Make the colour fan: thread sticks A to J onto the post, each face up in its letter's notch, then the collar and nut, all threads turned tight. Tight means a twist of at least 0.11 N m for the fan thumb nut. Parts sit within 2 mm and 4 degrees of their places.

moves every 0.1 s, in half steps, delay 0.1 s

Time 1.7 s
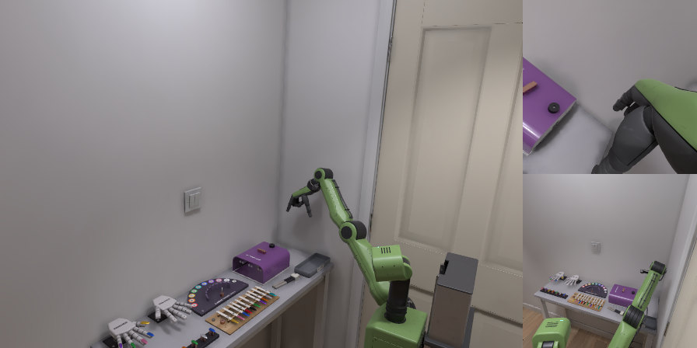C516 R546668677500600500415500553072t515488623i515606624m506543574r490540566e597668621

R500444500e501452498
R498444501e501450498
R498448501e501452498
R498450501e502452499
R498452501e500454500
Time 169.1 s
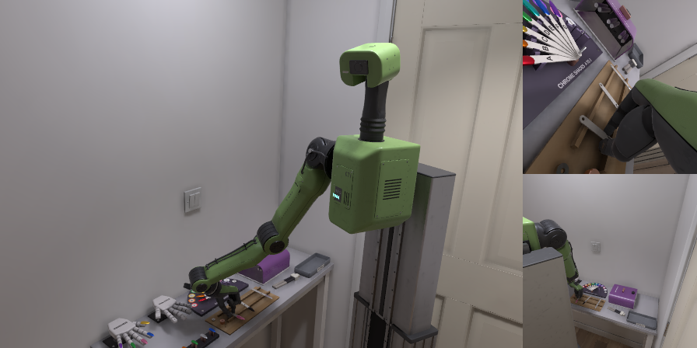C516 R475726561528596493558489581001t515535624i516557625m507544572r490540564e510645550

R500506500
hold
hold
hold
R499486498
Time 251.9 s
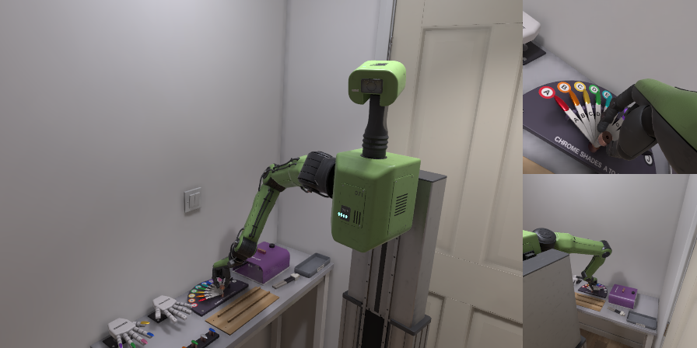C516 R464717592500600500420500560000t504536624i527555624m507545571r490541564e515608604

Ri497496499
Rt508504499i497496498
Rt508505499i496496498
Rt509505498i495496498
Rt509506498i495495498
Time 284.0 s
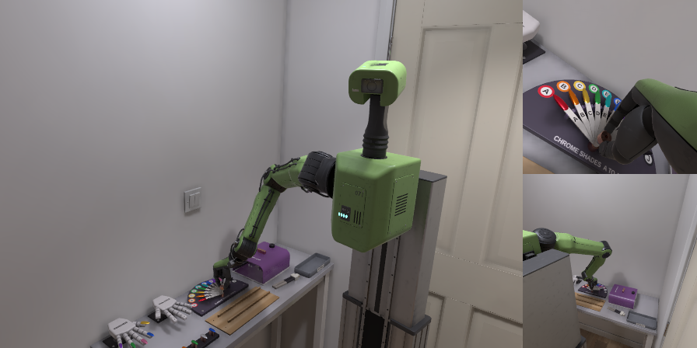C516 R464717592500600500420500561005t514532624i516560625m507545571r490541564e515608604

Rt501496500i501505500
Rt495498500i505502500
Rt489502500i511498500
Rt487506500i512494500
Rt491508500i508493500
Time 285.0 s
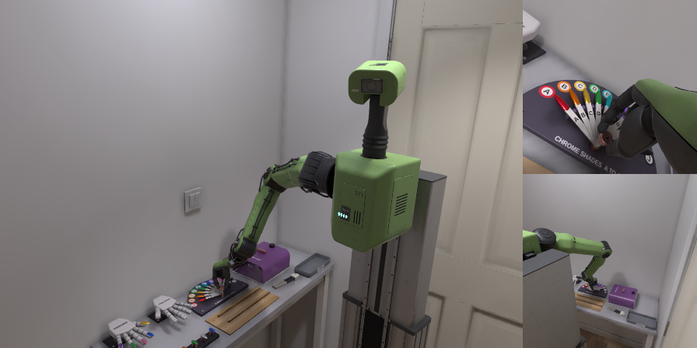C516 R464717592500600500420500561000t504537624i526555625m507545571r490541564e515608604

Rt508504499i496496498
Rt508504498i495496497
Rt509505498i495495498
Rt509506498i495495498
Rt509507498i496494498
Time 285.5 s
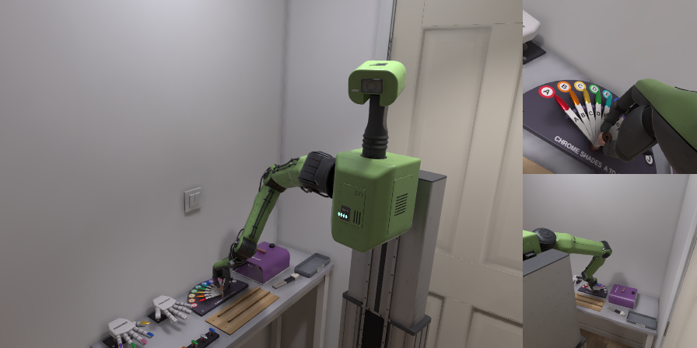C516 R464717592500600500420500560002t508534624i522558625m507545571r490541564e515608604

Rt508508497i497493497
Rt507508497
Rt504499500i499502500
Rt502496500i499505500
Rt501496500i499506500
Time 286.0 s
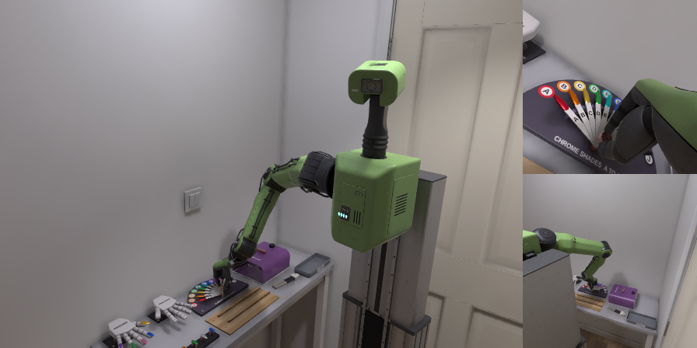C516 R464717592500600500420500560006t515531624i516559625m507545571r490541564e515608604

Rt497497500i503504500
Rt491500500i509500500
Rt487505500i512495500
Rt488507500i510493500
Rt495508500i504493500
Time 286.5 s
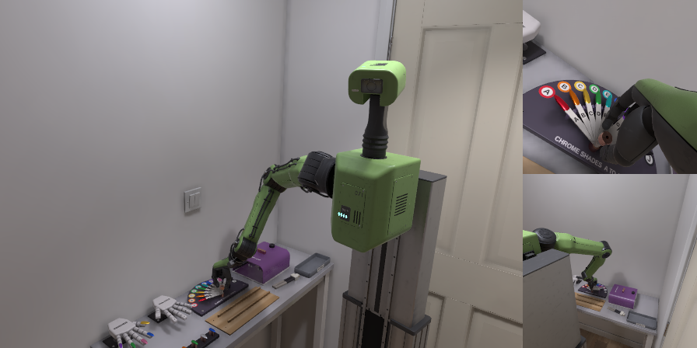C516 R464717592500600500420500561010t507529624i524563625m507545571r490541564e515608604

Rt502508499i498492499
Rt507509499i495491498
Rt508505499i496494498
Ri497496498
Rt508504499i497496498
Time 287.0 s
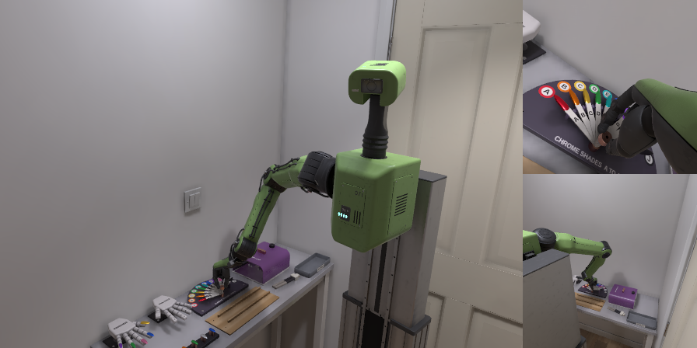C516 R464717592500600500420500561000t505537624i526555625m507545571r490541564e515608604

Rt508504499i496496498
Rt509504499i496496498
Rt509505498i495496497
Rt510506498i495495498
Rt509507498i495494498
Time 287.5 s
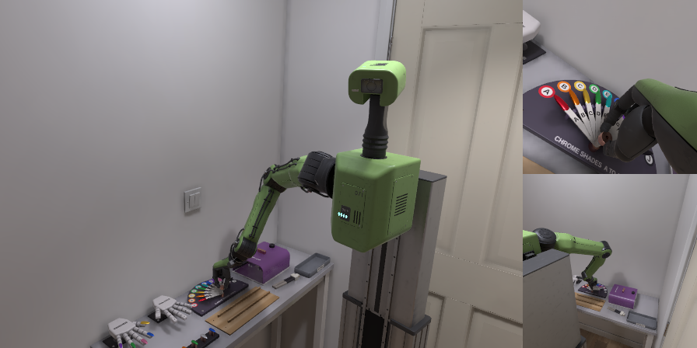C516 R464717592500600500420500560003t509533624i521558625m507545571r490541564e515608604

Rt508508498
Rt505500500i498501500
Rt503497500i499503500
Rt502496500i499505500
Rt499497500i501504500
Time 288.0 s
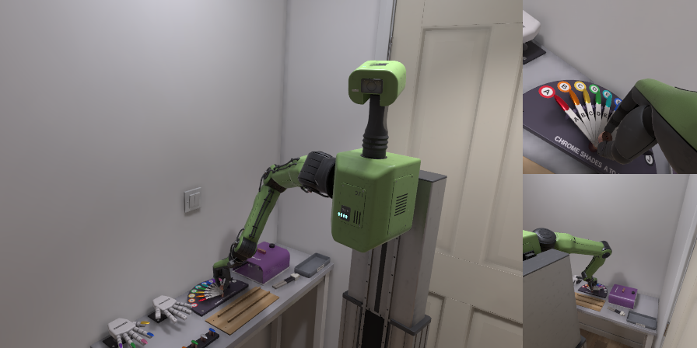C516 R464717592500600500420500560007t516531625i515561625m507545571r490541564e515608604

Rt493499500i506502500
Rt488503500i511497500
Rt487506500i512494500
Rt492507499i507493499
Rt500508499i501493499
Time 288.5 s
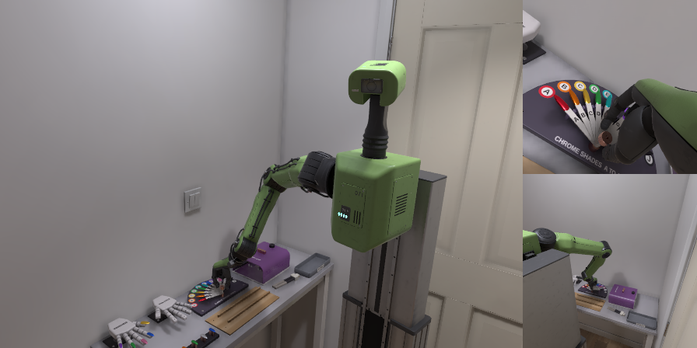C516 R464717592500600500420500561008t505531625i526561626m507545571r490541564e515608604

Rt506509499i496492498
Rt508509499i495492498
Rt507505500i496495499
Rt507504499
Rt508504499i497496498
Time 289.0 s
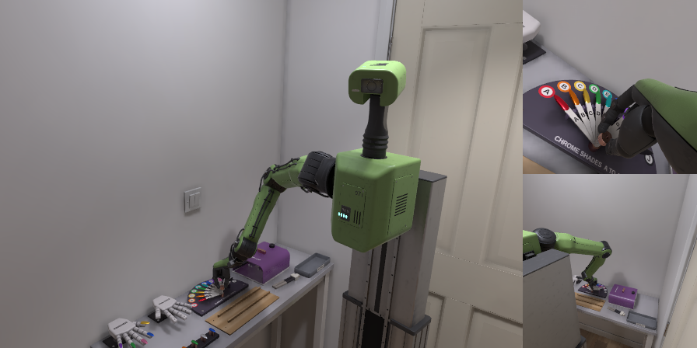C516 R464717592500600500420500561000t505537624i525555625m507545571r490541564e515608604

Rt509504498i496496497
Rt510505498i495496497
Rt510506498i495495498
Rt510507498i495494498
Rt509508498
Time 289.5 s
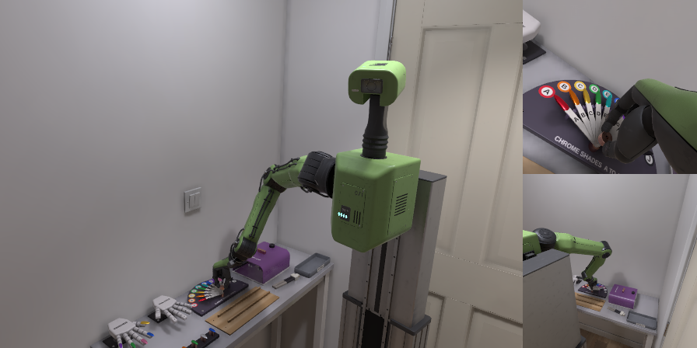C516 R464717592500600500420500560003t509533624i520558625m507545571r490541564e515608604

hold
Rt504499500i499502500
Rt502496500i499505500
hold
Rt495497500i504503500
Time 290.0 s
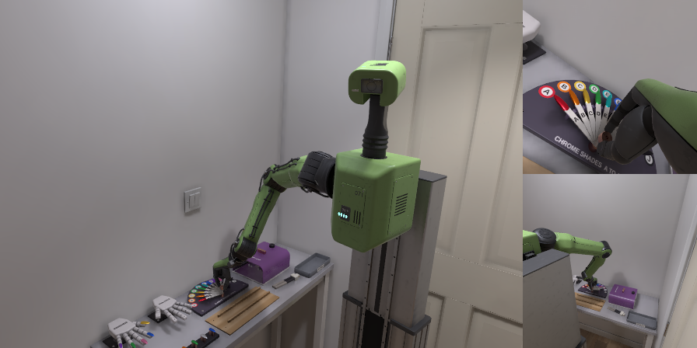C516 R464717592500600500420500560008t516530625i516562625m507545571r490541564e515608604

Rt490501500i510499500
Rt486505500i512495500
Rt490507500i509493500
Rt497508499i503493499
Rt504509499i498492498
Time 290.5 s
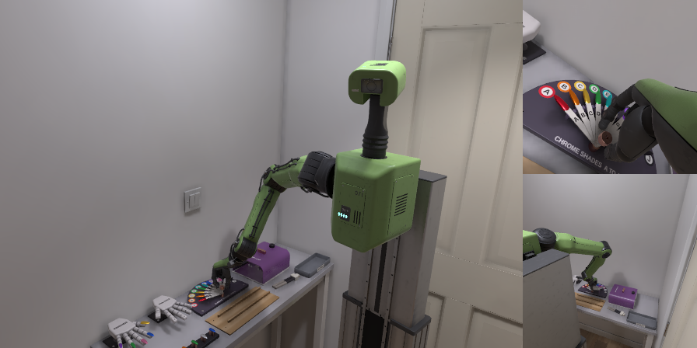C516 R464717592500600500420500561004t502533625i529559625m507545571r490541564e515608604

Rt507509499i495492498
Rt508505500
hold
Rt507504499i496496498
Rt508504498
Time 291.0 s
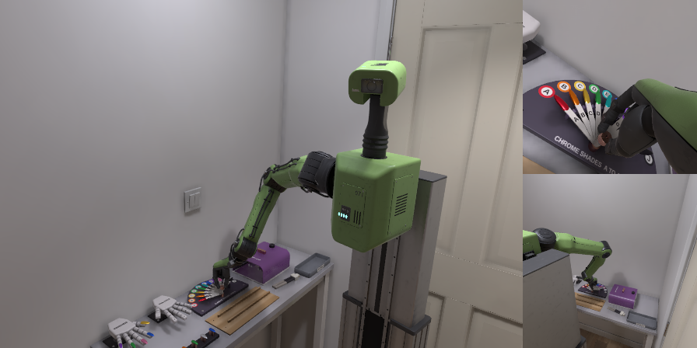C516 R464717592500600500420500561000t505537625i526555625m507545571r490541564e515608604

Rt509504498i495496498
Rt510505498i495495498
Rt510506498i495495498
Rt510508498i496494498
hold
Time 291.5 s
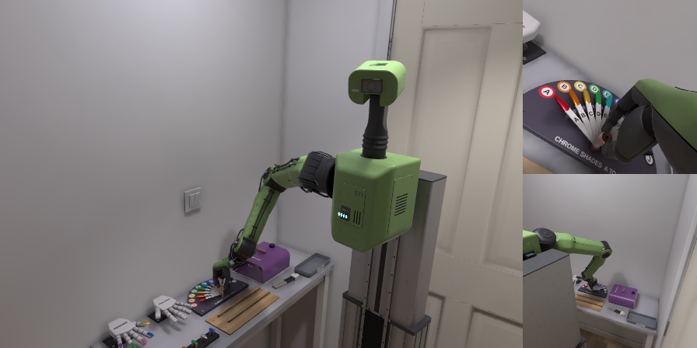C516 R464717592500600500420500560004t510532624i519559625m507545571r490541564e515608604

Rt504500500i498501500
Rt503497500i499504500
Rt502496499i499505499
Rt498497499i502504499
Rt491499500i507501500
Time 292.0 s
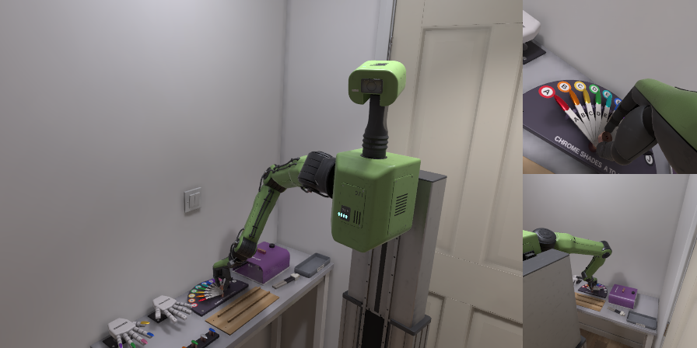C516 R464717592500600500420500560010t517529624i516563625m507545571r490541564e515608604

Rt487504500i512497500
Rt487507500i511494500
Rt494507500i506493500
Rt501508500i499492499
Rt507509499i495491498
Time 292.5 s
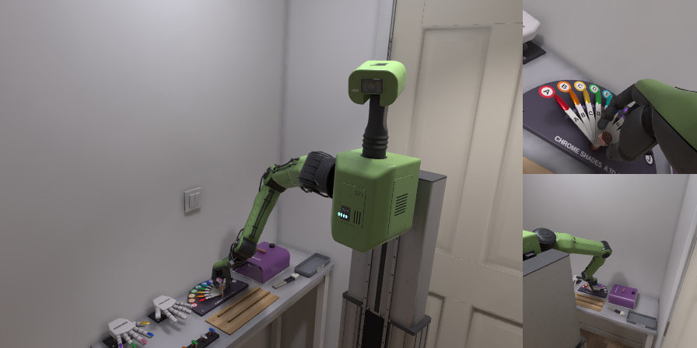C516 R464717592500600500420500561002t502535624i529558625m507545571r490541564e515608604

Rt508508499i495492498
Rt507505500i496495499
Rt507504499
Rt508504499i496496498
Rt509504498i496496497
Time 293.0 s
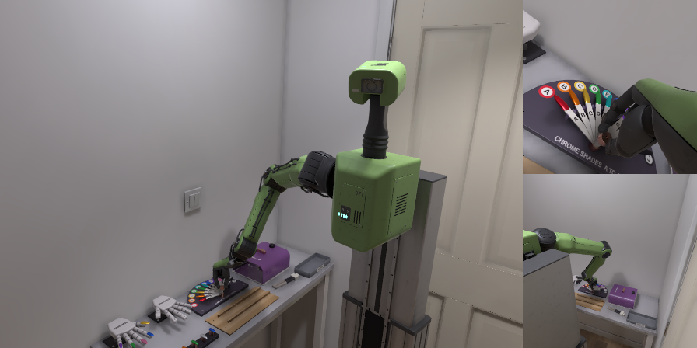C516 R464717592500600500420500561000t505536624i525556625m507545571r490541564e515608604

Rt510505498i495496497
Rt510506498i495495498
Rt510507498i496494498
Rt509508498
Ri499493498
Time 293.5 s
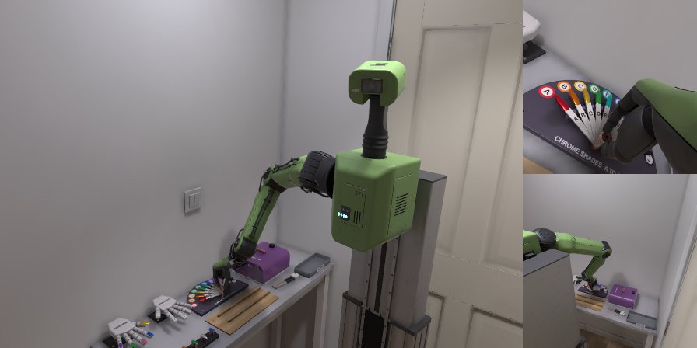C516 R464717592500600500420500560005t511532624i518559625m507545571r490541564e515608604

Rt503505498i499496498
Rt502499499i499502499
Rt502496500i499505500
hold
Rt500497500
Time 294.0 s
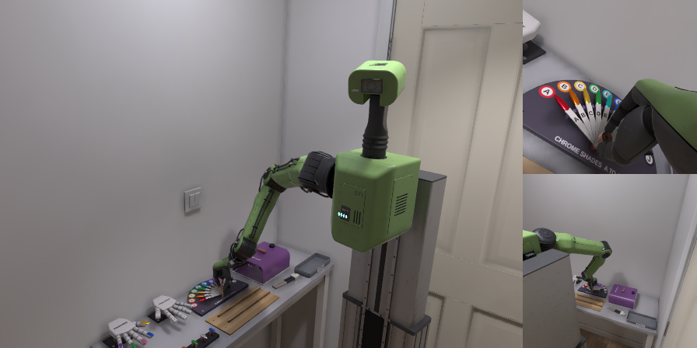C516 R464717592500600500420500561009t516529624i515563625m507545571r490541564e515608604

Ri500502500
Rt499499500i501501500
Rt500501500i500499500
Rt499501500i499500500m500500502r500500501
Ri499501500m499499503r500499502
Rr500499502
Rt499504500i500496500
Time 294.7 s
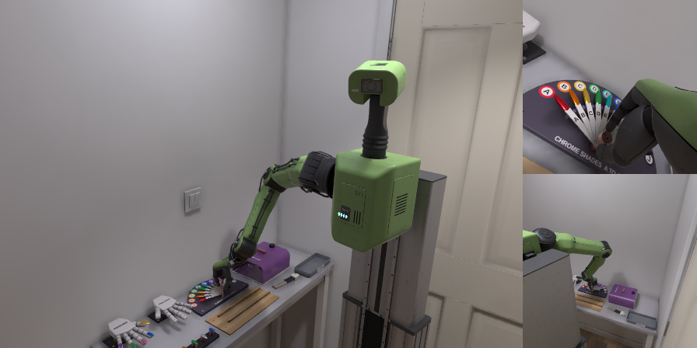C516 R464717592500600500420500561012t516528624i515565625m507544573r490541565e515608604

hold
Rt500504500i501495500
Rt500499500i500495500
Ri500495500
Rt500504499i500497499
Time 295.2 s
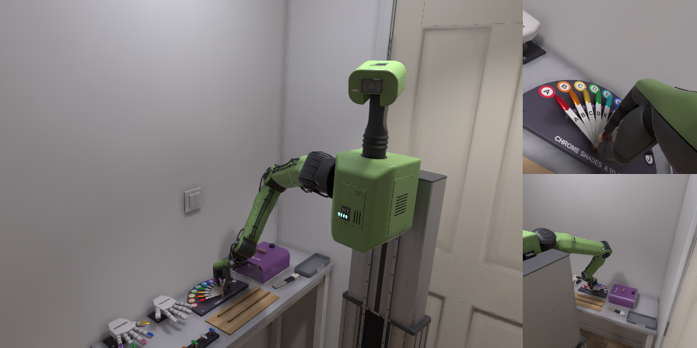C516 R464717592500600500420500561007t515531624i516561626m506544574r490540566e515608604

Rt501508498i501494497m500500497r500500497
hold
Rt500508498i501493498m500500497r500500497
Rm500500497r500500497
Rm500500497
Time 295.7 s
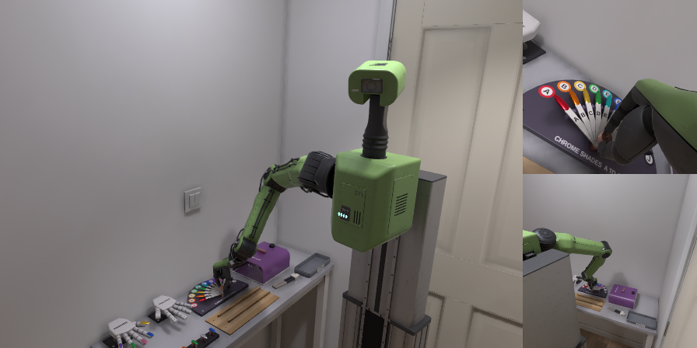C516 R464717592500600500420500561005t515532624i516560625m506544571r490540562e515608604

Rm500500497r500500497
hold
Rm500500497r500501498
hold
hold
Rm500500498r500501499
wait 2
Rt501505499i501495498
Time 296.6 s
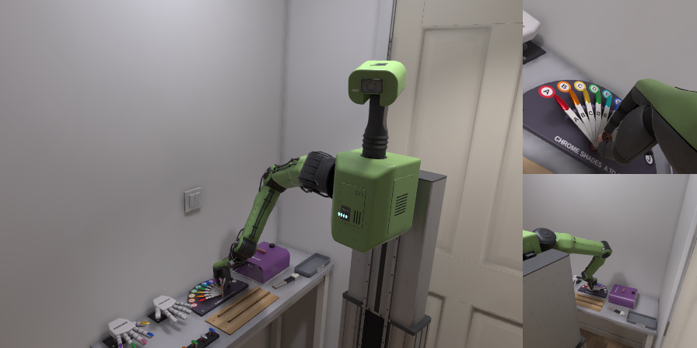C516 R464717592500600500420500561006t515532624i516560625m506544565r490542558e515608604

Rt500504500i500496499m500500502r500500501
Rt500504499r500499502
Rm500500503
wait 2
Rt500503499i500497499r500500501
Rt500496500i500504500m500500501r500500502
Rt498496500i501505500m500500502r500500503
Rt494497500i506503500m500500503
Rt489502500i510499500r500500502
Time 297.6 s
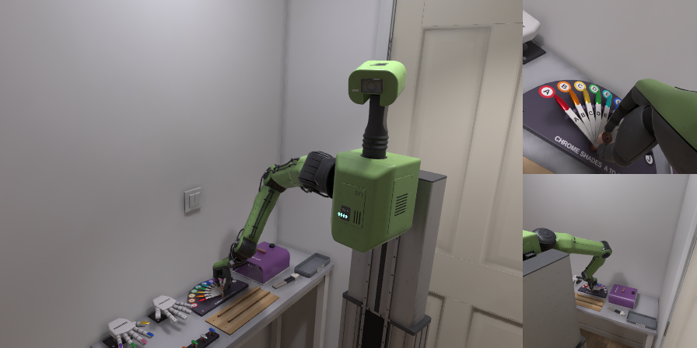C516 R464717592500600500420500561011t514528624i516564625m506544569r490541562e515608604

Rt488505500i511495500m500500502r500500502
Rt492507500i507494500m500500502
Rt499507500i502493499
Rt505509499i497491498r500500501
Rt508509499i495491498m500500501
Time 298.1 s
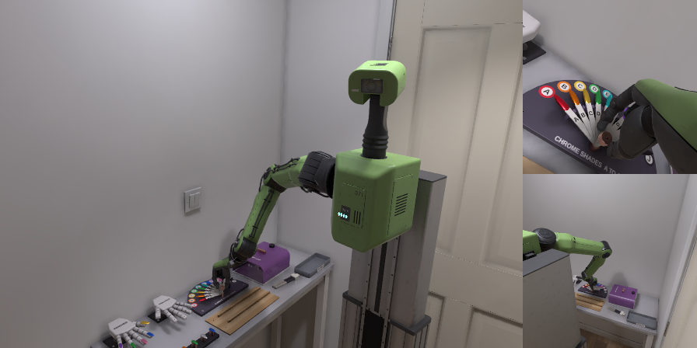C516 R464717592500600500420500561000t503537624i527555625m506544572r490541564e515608604

Rt507505500i496495499
Rt507504500r500500501
Rt507504499i496496498
Rt508504499i496496498
Rt509504498i495496497m500500501
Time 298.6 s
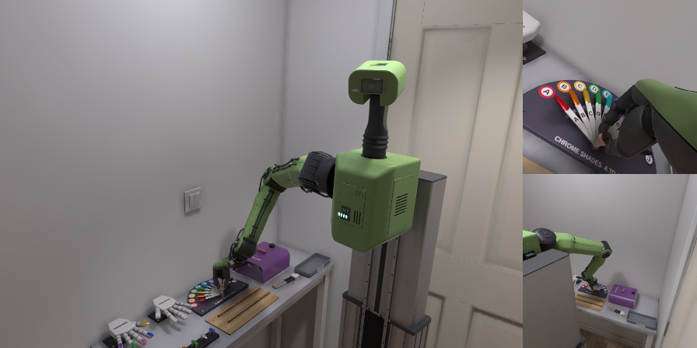C516 R464717592500600500420500561000t505536624i524556626m506544573r490541566e515608604

Rt510505498i495495498
Rt510506498i495494498
Rt509507498
Rt508508498i499493498
Rt504499500i499502500
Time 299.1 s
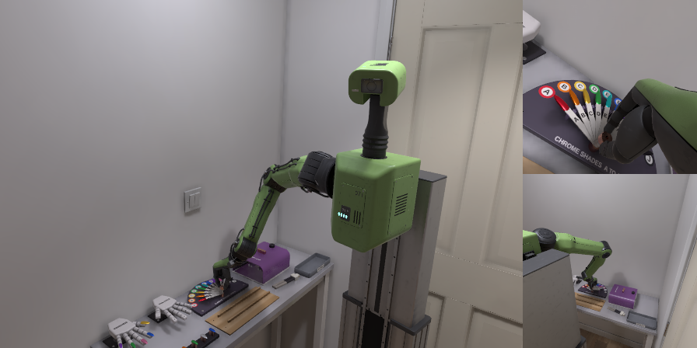C516 R464717592500600500420500560005t513532624i516559626m506544574r490541566e515608604

Rt503496500i499505500
Rt501496500i499505500
Rt496497500i502503500
Rt490500500i508500500
Rt486504500i512496500
